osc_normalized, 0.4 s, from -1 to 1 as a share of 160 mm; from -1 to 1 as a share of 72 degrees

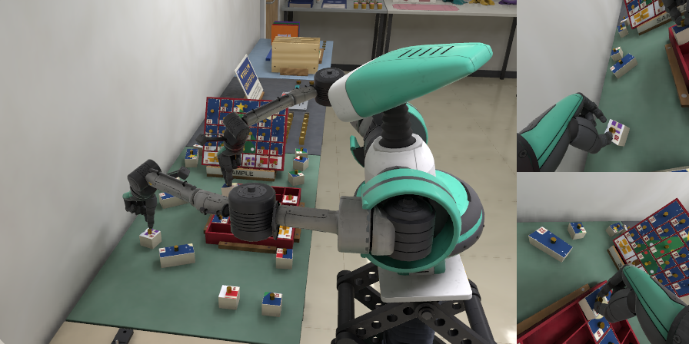R 511 -323 83, -11 12 -99, 48 -86 -16, 2, tips 15 34 125, 16 56 127, 7 44 68, -10 42 60, -21 40 55. L 683 -78 75, 0 0 -100, -56 83 0, 10, tips 15 -29 124, 15 -65 126, 6 -43 74, -10 -40 66, -22 -39 59. Base. Camera 214 1015 826, 13 -88 -46, -99 -15 0

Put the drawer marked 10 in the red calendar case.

[-0.014, 0.011, -0.060, -0.028, -0.025, 0.000, 1.00, 0.000, 0.000, 0.000, 0.000, 0.000, 0.000, 0.000, 0.000, 0.000, 0.000, 0.000, 0.000, 0.000, 0.000, 0.000, -0.003, 0.001, -0.049, 0.000, 0.000, 0.000, 0.79, 0.000, 0.000, 0.000, 0.000, 0.000, 0.000, 0.000, 0.000, 0.000, 0.000, 0.000, 0.000, 0.000, 0.000, 0.000, 0.000, 0.000, 0.000]
